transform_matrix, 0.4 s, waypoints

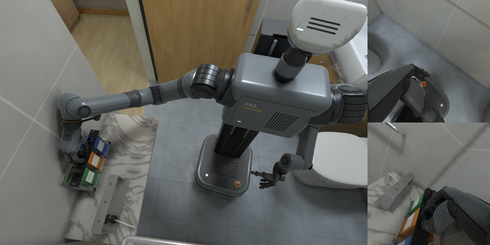R 385 -655 980, 11 0 -99, 99 2 11, 24, tips 17 28 123, 25 68 124, 6 68 124, -13 41 63. L 195 138 662, 11 -76 -64, -26 -64 72, 96, tips 17 13 122, 29 -106 123, 6 -107 125, -18 -107 121. Base. Camera 510 -174 1700, -46 -15 -87, -28 96 -2
right matrix: -0.022 0.993 0.112 0.385 1.000 0.021 0.002 -0.655 0.000 0.112 -0.994 0.980; gripper: 0.024; thumb: 0.017 0.028 0.123; index: 0.025 0.068 0.124; middle: 0.006 0.068 0.124; ring: -0.013 0.041 0.063
left matrix: 0.960 -0.259 0.108 0.195 -0.087 -0.639 -0.765 0.138 0.267 0.724 -0.635 0.662; gripper: 0.096; thumb: 0.017 0.013 0.122; index: 0.029 -0.106 0.123; middle: 0.006 -0.107 0.125; ring: -0.018 -0.107 0.121
base: 0.000 0.000 0.000

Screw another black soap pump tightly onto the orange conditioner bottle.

right matrix: 0.400 0.911 0.101 0.386 0.916 -0.398 -0.043 -0.654 0.001 0.110 -0.994 0.980; gripper: 0.008; thumb: 0.020 0.054 0.114; index: 0.024 0.055 0.120; middle: 0.006 0.053 0.118; ring: -0.013 0.041 0.059
left matrix: 0.960 -0.260 0.108 0.195 -0.087 -0.638 -0.765 0.139 0.267 0.725 -0.635 0.662
